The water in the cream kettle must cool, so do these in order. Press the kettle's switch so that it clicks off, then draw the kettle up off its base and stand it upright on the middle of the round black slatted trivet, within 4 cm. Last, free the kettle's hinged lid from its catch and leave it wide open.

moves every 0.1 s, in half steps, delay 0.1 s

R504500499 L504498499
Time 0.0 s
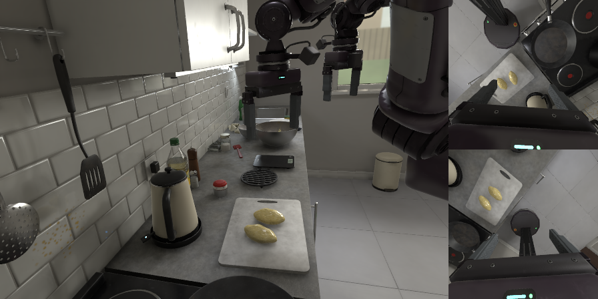C519 R585533447500600500586500551110e661467452 L524540389500600500414500449110e545471314

L496502499502506502500
L484508499505514503500
L471514497505520503500
L461518496507526505500
L453524497509534509500
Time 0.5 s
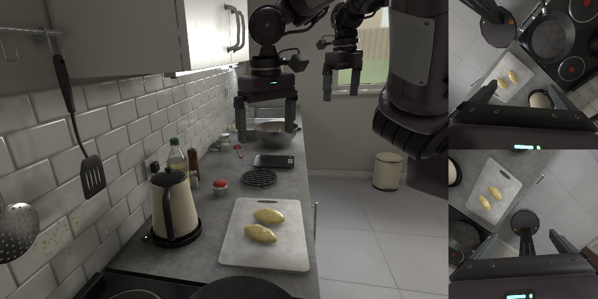C519 R585533447500600500586500551110e661467452 L519542388498600503408500460110e544473313

L447530496508540511500
L445532497508542513500
L443536497509544517500
L444538495507544519500
L446538495505544519500e492514491
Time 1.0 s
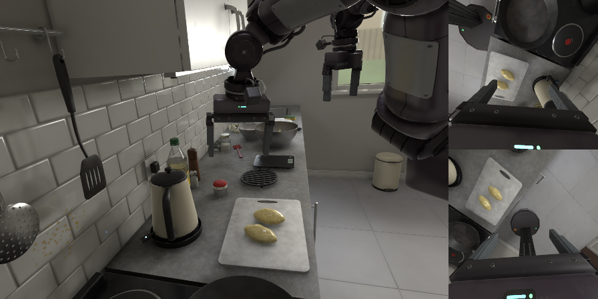C519 R585533447500600500586500551110e661467452 L505550388491599513400492494110e540479309

L449540496504544522500e495510493
L451540496502544522500
L453538496502542524500
R504498499 L455538497502542526500
L459538497500542526500
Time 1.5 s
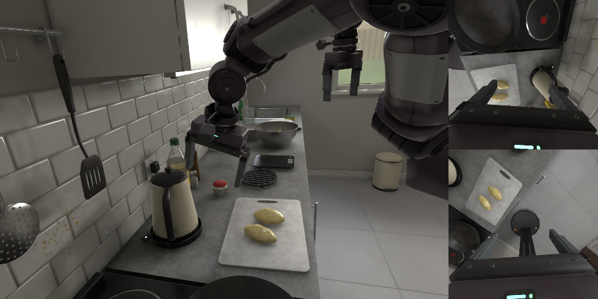C519 R585533447500600500586500551110e661467452 L488563387478595523412471538110e539483306

L461536496498542527500
L464534500497540529500
L466532501497540529460
L468530503497540529460
L470528503499538529460
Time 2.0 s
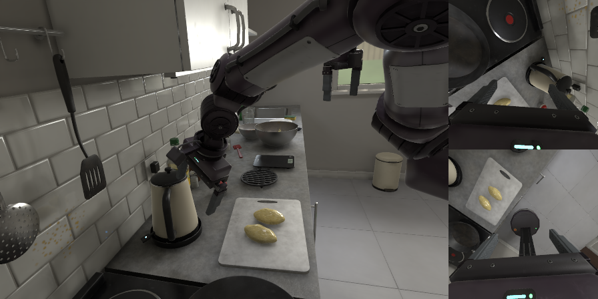C519 R585533447500600500586500551110e661467452 L476574387465588532444453568110e537486304

L472528504499536529500
L470526505497534529460
L470528505496532527460
L468530505498532527500
L464532504496532527500
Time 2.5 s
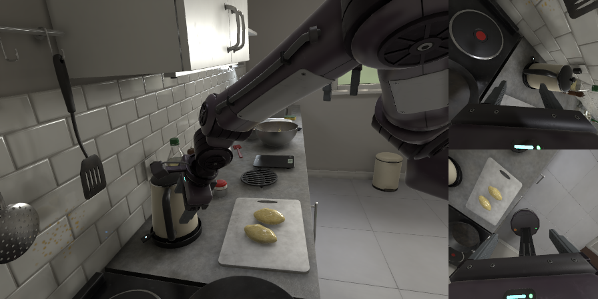C519 R585533447500600500586500551110e661467452 L467582389456579544484445582065e535489303

L462534502496532525500
L458540501494532525500
L451546500492532526500
L448552504492532526500
L447558511490532526500
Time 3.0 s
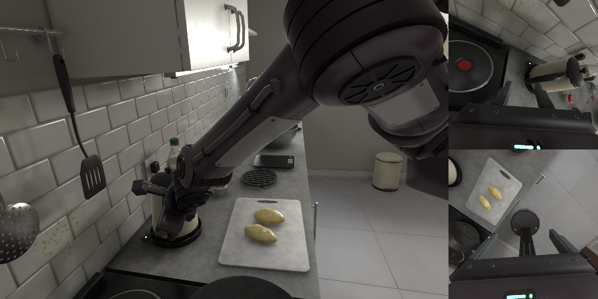C519 R585533447500600500586500551110e661467452 L454594390453570554523451584049e526496306

L448558519488532526500
L451558524486532527500
L456554531486530527500
L461550537486530525500
L464544538485528523500
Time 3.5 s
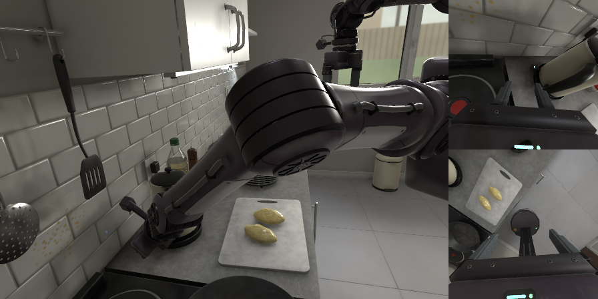C519 R585533447500600500586500551110e661467452 L440611397454566560557471576049e514514313

L470536539487526520500
L476530538489524518500
L479526534488524516500
L484522529490522516500
L490518526492518513500
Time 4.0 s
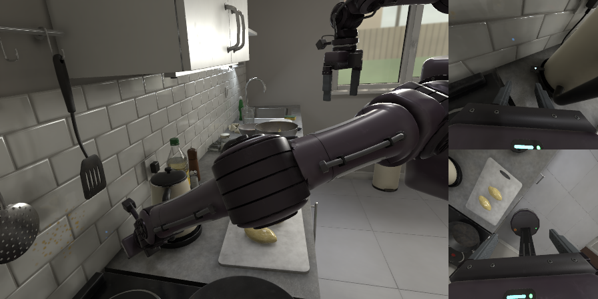C519 R585533447500600500586500551110e661467452 L431621407458565563578491562049e509533319

L493514521491516509500
L495510517493514509500
L498510512495512507500
L501510508497510505500
L501504504499506504500
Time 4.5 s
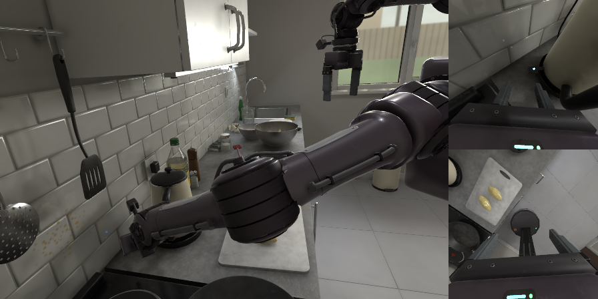C519 R585533447500600500586500551110e661467452 L429626413461566565586501550049e508542325

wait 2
L504496499500500500500
hold
L502500502
L493514509
L486528516
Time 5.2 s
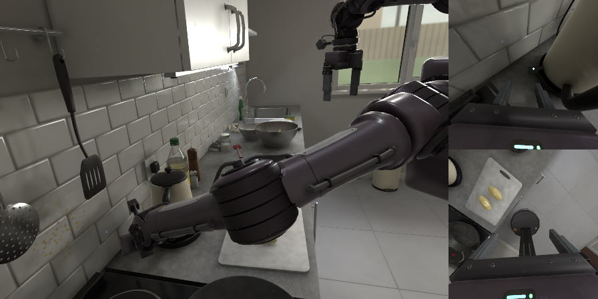C519 R585533447500600500586500551110e661467452 L428627413462565565587503549049e508543326

L483534521
L483534521
L489528520
L493522517
L494520513
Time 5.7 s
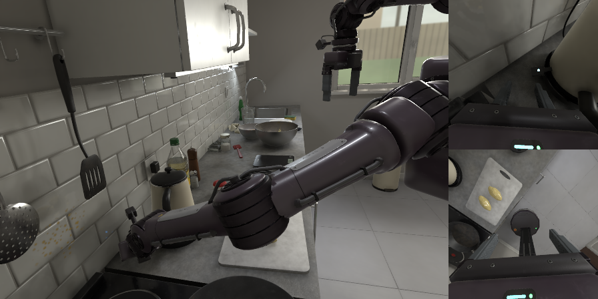C519 R585533447500600500586500551110e661467452 L424636419462566565587502548049e507553336

L494518511
L492508515
L493500517
L494498515
L499496508500500500500
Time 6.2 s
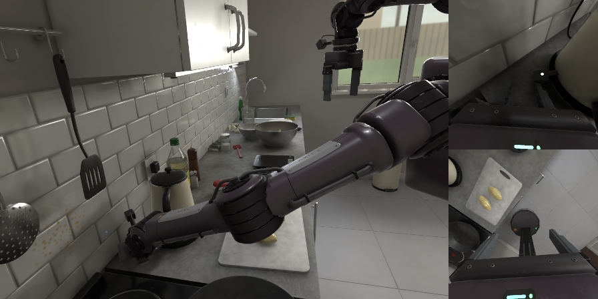C519 R585533447500600500586500551110e661466452 L421640423462566565587503548049e508558346

hold
L502490498
L499472494
L500458488
L511474478
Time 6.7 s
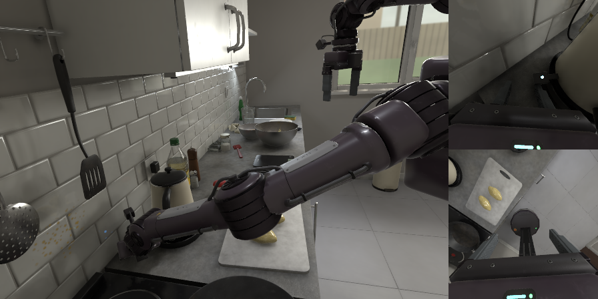C519 R585533447500600500586500551110e661467452 L420638424462566565588503548049e507557346

L516492475
L513496482
hold
hold
hold
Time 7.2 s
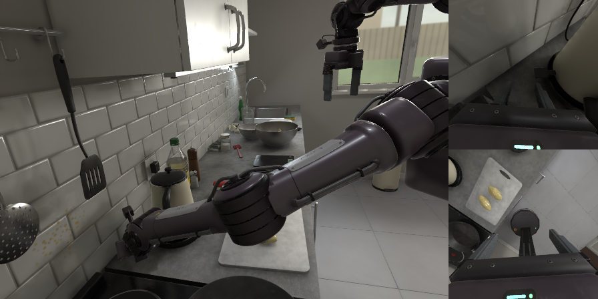C519 R585533447500600500586500551110e661466452 L421635420462566565587503548049e507554339

hold
L506498497
L508496497
L508494497
hold
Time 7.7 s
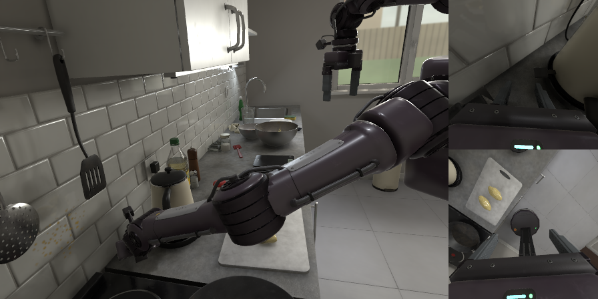C519 R585533447500600500586500551110e661467452 L422636420462566565587502548049e507554339

hold
hold
L510470488
L517440479504502501500
L512418486515508506500
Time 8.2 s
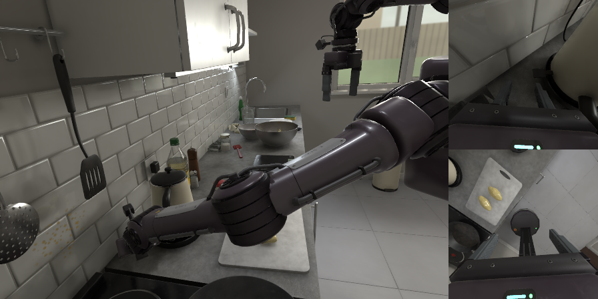C519 R585533447500600500586500551110e661467452 L422631418462565565588502548049e507552336

L508410501524514508500
L508406509528516512500
L512408510530516511503
L519408507530518509500
L529408503530518509505
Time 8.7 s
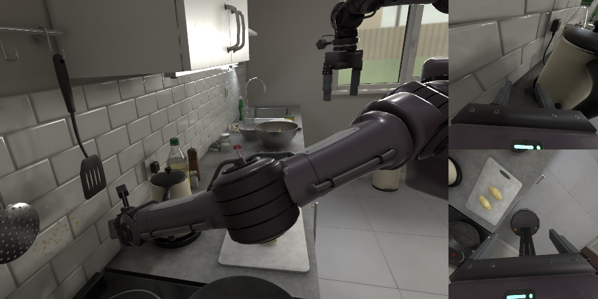C519 R585533447500600500586500551110e661467452 L425607419467544583593500537049e508542325

L542412499530518507500
L553416500530518507500
L561430502530518507500
L570450507530518507500
L573470511527516506500
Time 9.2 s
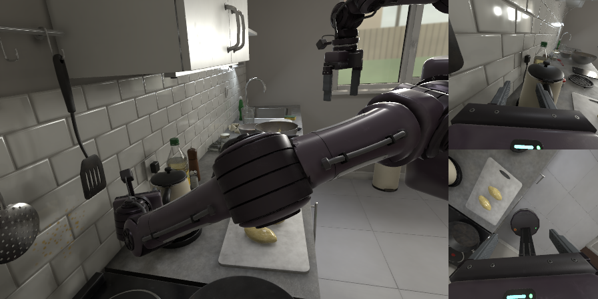C519 R585533447500600500586500551110e661467452 L438586420481518597598499520054e509532319

L569486513525514506503
L554496509519510505500
L535498504511506502500
L518496501504504501500
hold
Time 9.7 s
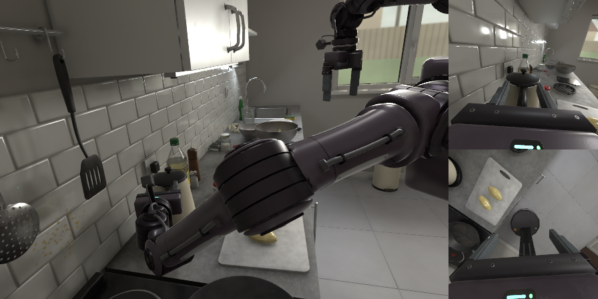C519 R585533447500600500586500551110e661467452 L451583422490501599599500510057e510534319

L504498499
hold
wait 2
L502514510510500500500
L500530522521502503500
L500538526525502502500
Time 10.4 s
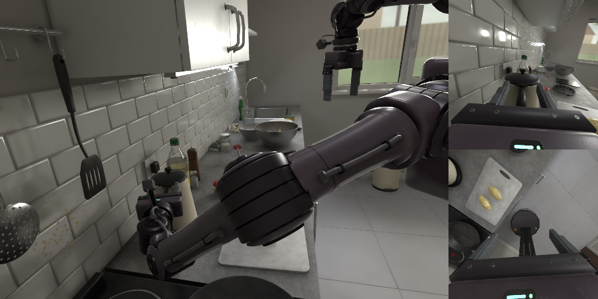C519 R585533447500600500586500551110e661467452 L451586424491495599600500509057e510539319

L498536527523500502500
L502528526512500502500
L504518522
L504506512
hold
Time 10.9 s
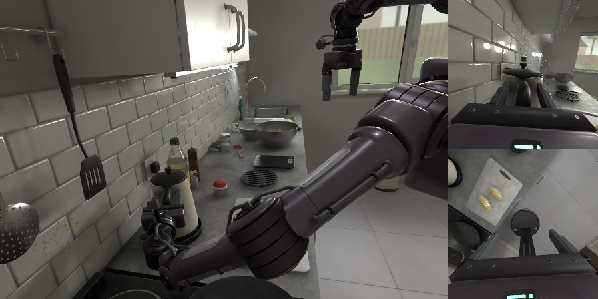C519 R585533447500600500586500551110e661467452 L450594431492482598600500508057e512560329

hold
L502498498500500500460
L502498500500500500460
L504498499500500500460
hold
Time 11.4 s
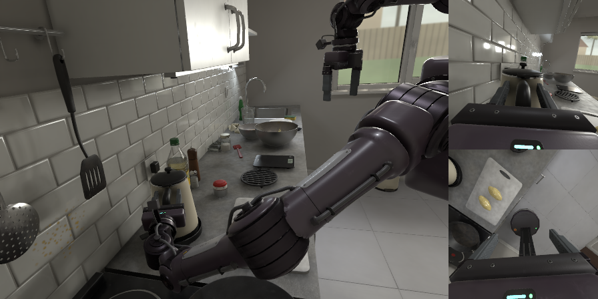C519 R585533447500600500586500551110e661467452 L450594431492482598600500508052e513560330

L504496499500500500460
L504496499500500500470
hold
hold
L504494499502500502500
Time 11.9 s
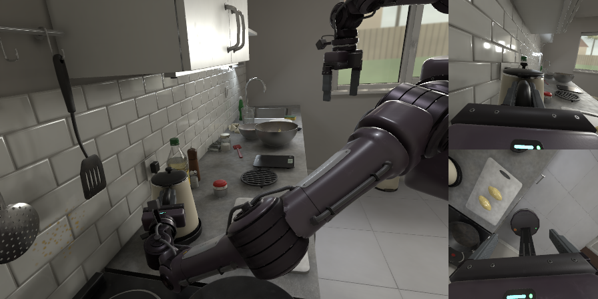C519 R585533447500600500586500551110e661467452 L450594431491483598600500509024e512560329

L504490499508500501500
L504486497516500501500
L504478497527500504500
L504470497531500503500
L506450499527498504500
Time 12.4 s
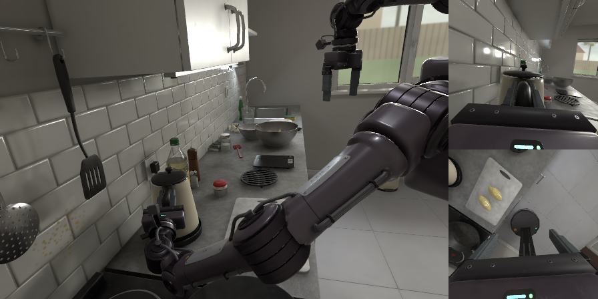C519 R585533447500600500586500551110e661467452 L450593431492473596600500508024e514565332

L506430499
L508416497
L508416497
L508430499
L504446499
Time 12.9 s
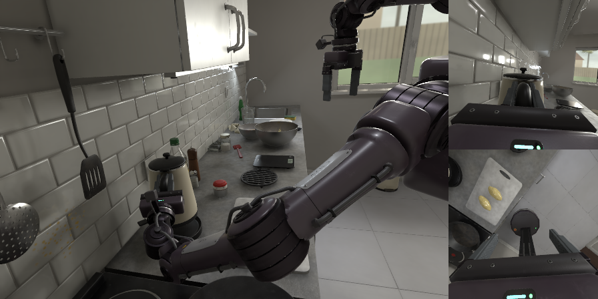C519 R585533447500600500586500551110e662466452 L450578431492468594600500509024e513560328

L504468501
hold
hold
hold
L508486497511500502500
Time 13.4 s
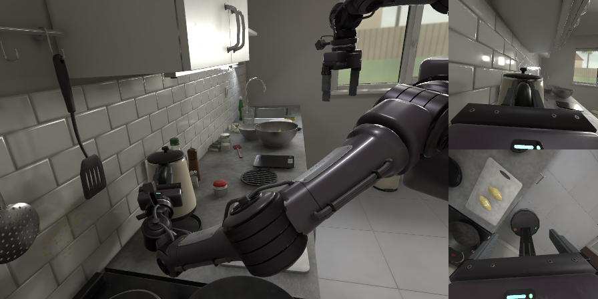C519 R585533447500600500586500551110e661467452 L450575431492468594600500509024e512556326

L508486497512500502500
R502502502496496503500 L516486510
R494508511490490504500e496502501 L531484529
R487514522485482507500e498502500 L553482550508500501500
R485516531479476509500e496512515 L569478566
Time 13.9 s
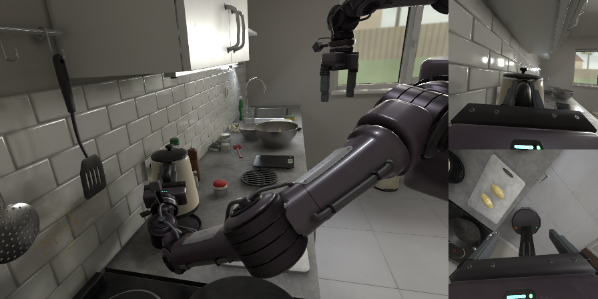C519 R583535449499600495583504555110e662467453 L454574435491466594600500510024e512557327

R480520538474472516500e495526533 L579478574508500501500
R473520545469468523500 L579478576
R468518550468466527500 L582480578
R464516554469468533500 L580478578508500501500
R465512558470470541500 L579480576
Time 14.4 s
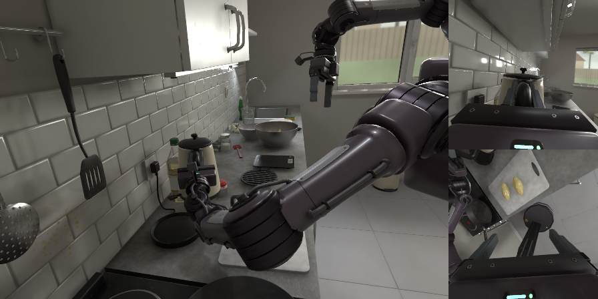C519 R574540462485593466560536572110e663474462 L474572456490466593599501511024e511557330

R468506562471472547500 L581482576
R472498567472474551500 L585482577
R477492573473478557500 L584482578510500498500
R484488576475484559500 L584484578
R490484577475490561500 L584486580508500501500e516540574
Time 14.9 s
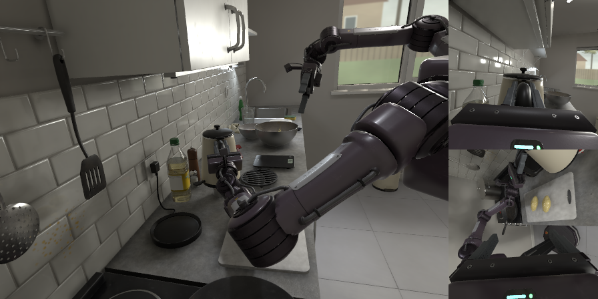C519 R565541482458565437514573566110e665492475 L494571478488465593599500513024e513566341

R498480573476494563500 L584486578e519536578
R507480570474498563500 L582488578e529540580
R515480566473502559500 L584490578e538542585
R522484561471504557500 L584488578508500501500e542536586
R527490552468508554500 L584490578e549532589
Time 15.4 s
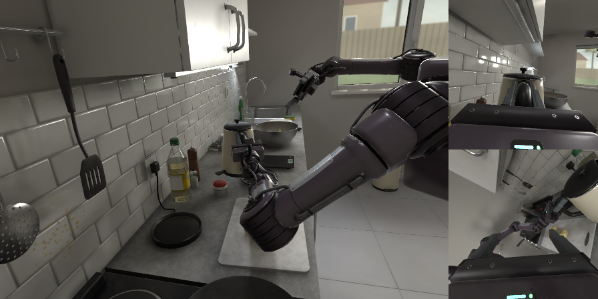C519 R565536503436516425465581547110e668517484 L515572500487466593599500514024e518575359

R528496546465510548500 L583488576
R526502538462510543500 L581492572
R523508531460510539500e473592484 L573498563508500501500
R519514527457512535460 L558512547
R512520522454510530460 L541530528
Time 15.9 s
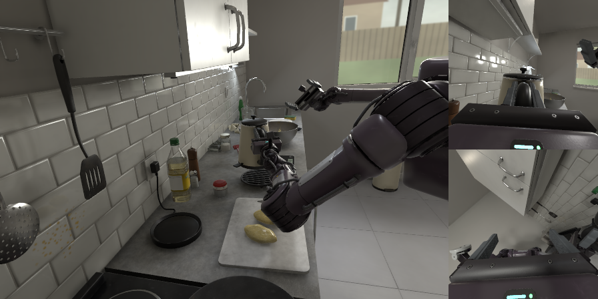C519 R572538517433463435435572526110e667543483 L534574521486465593599501516024e531582380

R505522519452510526460 L522544511
R499522518449510522500 L510548500
R493522519448510517460 L505542495
R487522522447508513463 L505528493504500499500
R484518525447506509500 L505518495502500500500
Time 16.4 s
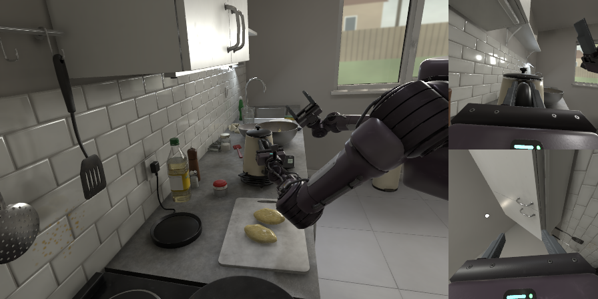C519 R572545525440426469422563500071e660564475 L537589524486466593599500515024e541585387

R480516528448504504500 L503510495502502500500
R479514532450502502500 L499502496504500499500
R479512534453500497500
R479512534455498495500 L501496496504500501500
R479512534458496493500
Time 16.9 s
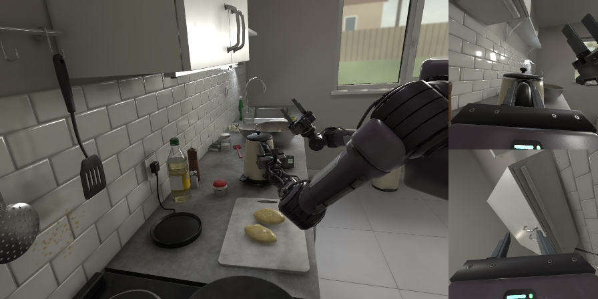C519 R566551535441420509421555473055e652575465 L538592524486468594599500515024e542586387

R479512534460494490500
R481512531462494490500
R480514530462492488500
R480516528463490486500
R478520528461488482500e492502491
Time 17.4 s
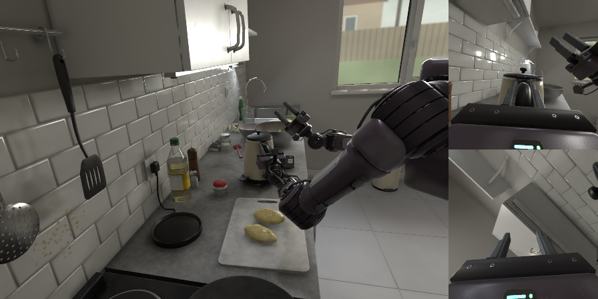C519 R559556546433434533429547448055e646580457 L538592524486468594599500515024e542586388

R476526526456484479500e495500495
R475530518451480475500
R474534512451476472500
R476536500452474467500
R482536491456476467500
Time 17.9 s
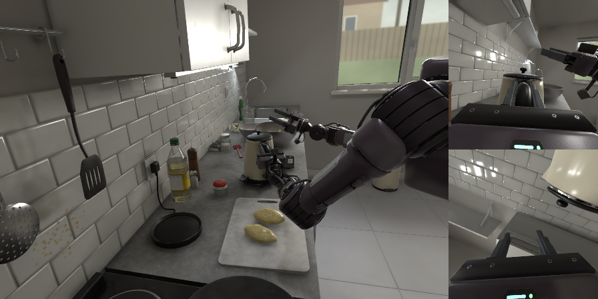C519 R552565552414469540451531419055e644581454 L538592524486468594599500515024e543585388

R489532482460476468500e491476522
R492526475465478469500e479470522
R493522471471478472500e481466521
R497518470476480476500e488466524
R501514471480484477500e491470522
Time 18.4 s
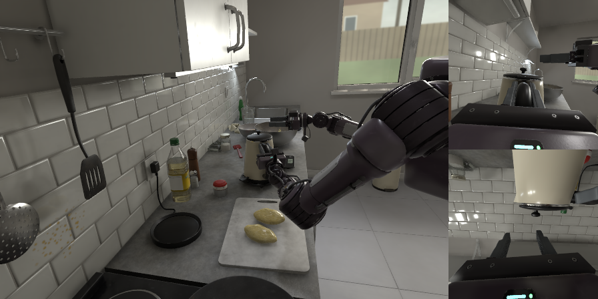C519 R549573547403507525476510403055e641576458 L538592524486468594599500515024e543586388

R506510473485486480500e491472518
R506506477487488484500e490474516
R505504481492490487500e492476515
R504500485494494491500
R502498489
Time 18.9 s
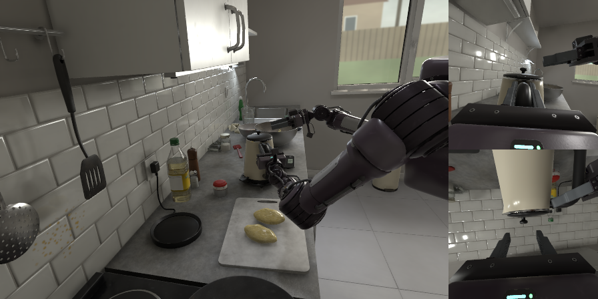C519 R550576542404524512488501401055e638571461 L538592524486468594599500515024e543586388

hold
hold
hold
hold
hold
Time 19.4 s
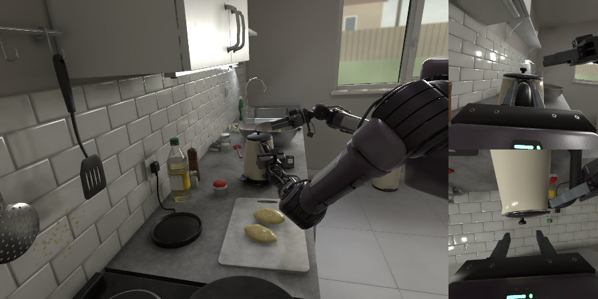C519 R550576541404526511488500401055e638570461 L538592524486468594599500515024e543586388

R503494495
R503494493
hold
hold
hold
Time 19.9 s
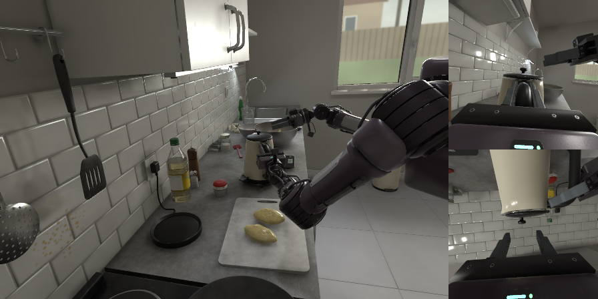C519 R550576541404526511488500401055e638571461 L538592524486468594599500515024e543586388

R478506502e487478508
R455514507e478464512
R448516504e478462516
R454514501
R457512499
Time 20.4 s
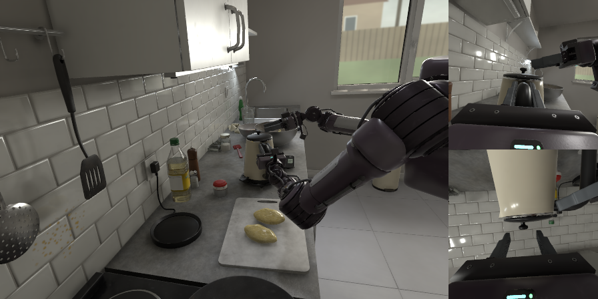C519 R541579543404525511489500401055e634566462 L538592524486468594599500515024e543585388

R464512502
R470510501
R477504496
R491500493
R501496492500500500500
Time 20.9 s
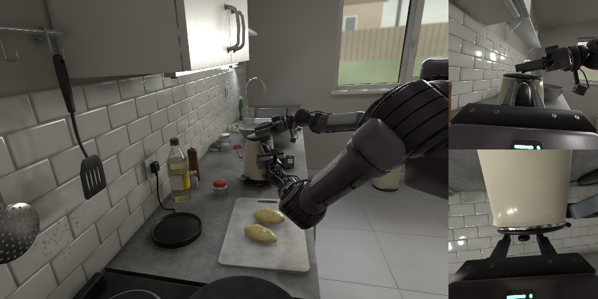C519 R531582544404525511489500401055e634556468 L538592524486468594599500515024e543585388

hold
R505496493500500500460
R505496493500500500460
R505494491500500500460
hold
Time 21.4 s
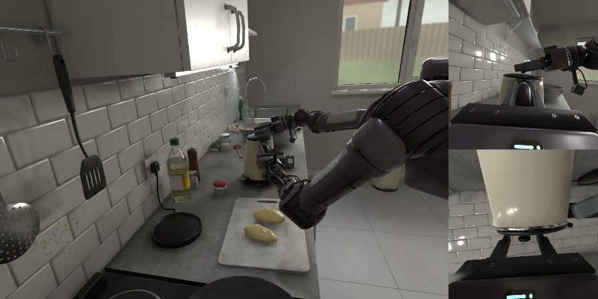C519 R531582544404525511489500401055e634554469 L538592524486468594599500515024e543585388

hold
R507498491500500500460
R507496491500500500470
hold
R507496495502500500500
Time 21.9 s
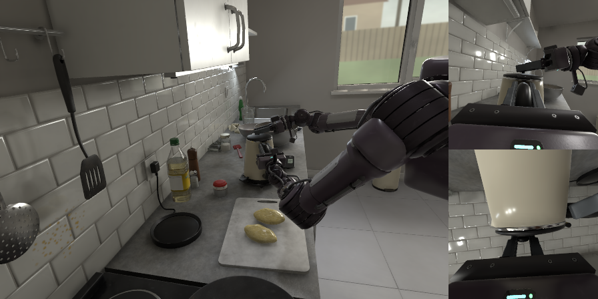C519 R530582544404526510489500401023e634554469 L538592524486468594599500515024e543585388

R509494494506502501500e497508494 L501498496
R509490492512502502500e492522485 L501502496
R507484491518500501500 L499506494
R507480491523500502500 L499508496
R507478491523500504500
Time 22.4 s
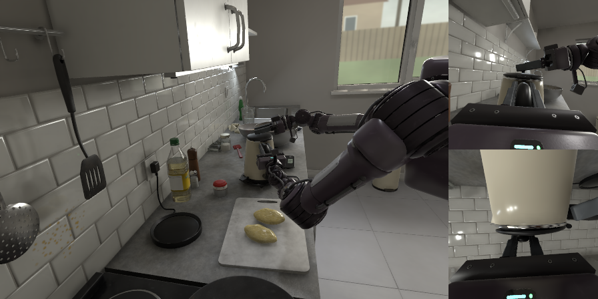C519 R531581543404524513489510401023e633558466 L538592524487467594599500514024e543585388

R506482489521500505500
R506482489521500505500 L500506498
R506482489519500505500 L500504498
R505488491511500504500
hold
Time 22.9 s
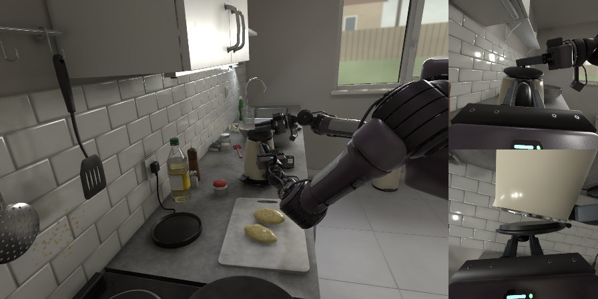C519 R531577541403517518488530405023e631566459 L538592524487467594599500514024e543585388

hold
R503496495498500500500
R503496495500500500500 L499506496498498498532
R505492493507500503500 L499504496
R506486487517500503500 L499500496
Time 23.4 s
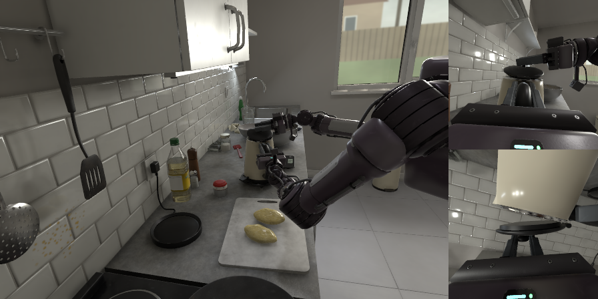C519 R531576541403517518488532406023e631567459 L538592524487468594599500514024e543585388

R507482481527500504500
R508480476532500507500
R508480474534498507500 L503494495
R508482474534498507500
R506484475534500507500
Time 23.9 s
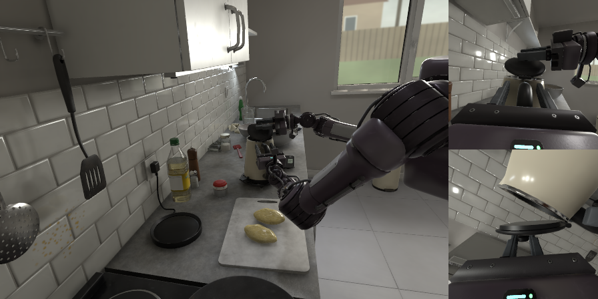C519 R532572537402507521487557419023e631573453 L538593524486468594599500515056e543586388

R506484473534500507500
R508486472534500507500
R508488472534500507500
R508490472534500509500
R507492470536498508500
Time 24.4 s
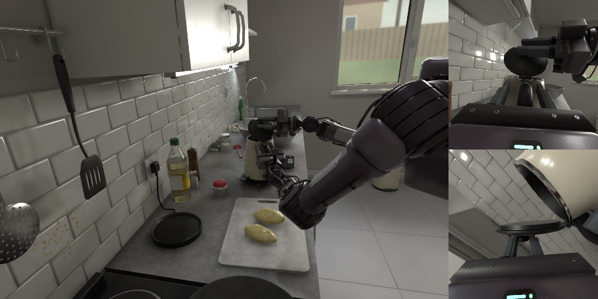C519 R533568531402495521483580443023e632578448 L537593524486468594599500515056e543586388

R508494472534500507500
R508496474529500505500
R508498476527500506500
R509500478525500506500
R507500481521500505500
